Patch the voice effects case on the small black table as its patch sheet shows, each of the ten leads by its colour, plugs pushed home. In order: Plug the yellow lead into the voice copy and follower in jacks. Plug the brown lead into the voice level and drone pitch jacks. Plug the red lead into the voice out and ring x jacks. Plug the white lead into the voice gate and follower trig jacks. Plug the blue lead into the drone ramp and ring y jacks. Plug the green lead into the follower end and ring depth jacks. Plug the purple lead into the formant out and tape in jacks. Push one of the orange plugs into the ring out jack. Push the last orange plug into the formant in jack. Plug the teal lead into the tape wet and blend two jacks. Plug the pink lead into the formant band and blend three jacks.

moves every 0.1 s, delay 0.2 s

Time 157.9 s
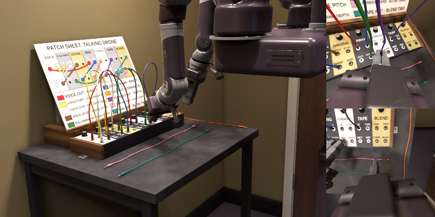C514 R521579588473595513544500590015e549456571 L486586571465561571590501544006e509483526

hold
hold
L500501498498500499500
L500501498495500498500
L501501498490499495500
L501500497486499493500
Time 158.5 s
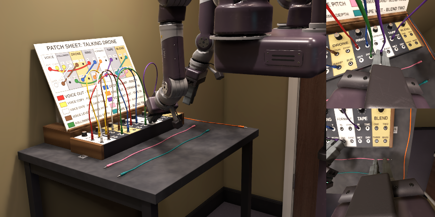C514 R521579588473595513544500590015e549456571 L486587571466562570590501543006e509482526

L501499497485500492500
L501497496485500492500
L501497496485500493500
L501497497484500493500
L501497497484500492500
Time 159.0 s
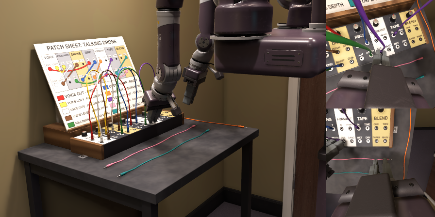C514 R521579589473595513544500590015e549456571 L487587570475582551590500544006e509472526

L501497497486500493500
L501497497492500496500
hold
hold
hold
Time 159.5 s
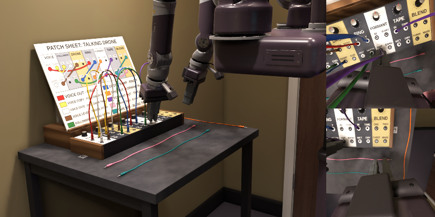C514 R521579589473595513544500590015e549456571 L487586569485594530590501543006e509469526

hold
hold
hold
L500499498501500501500
L500500498503500502500
L501503498
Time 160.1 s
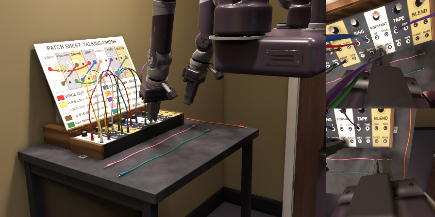C514 R521579589473595513544500590015e549456571 L487586569484594531590501543006e509469526

L500507498500500500500
L501509498498500498500
L501511497
L501512496500500500500
L501509496501500501500
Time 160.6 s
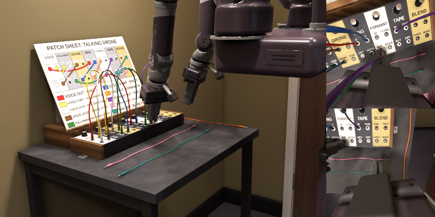C514 R521579588473595513544500590015e549456571 L487587569484593533590500543006e508471527

hold
L501507496497500498500
L501503497
L501500498
L501499498
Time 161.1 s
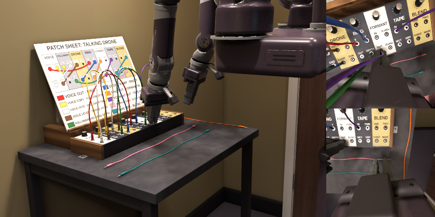C514 R521579588473595513544500590015e549456571 L487588569483592535590500543006e508471527

hold
hold
hold
hold
L500499498499500500510
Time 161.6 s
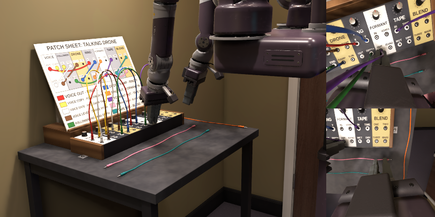C514 R521579589473595513544500590015e549456571 L487588569484593533590500543006e508471527

L500499498499500500509
hold
hold
hold
hold
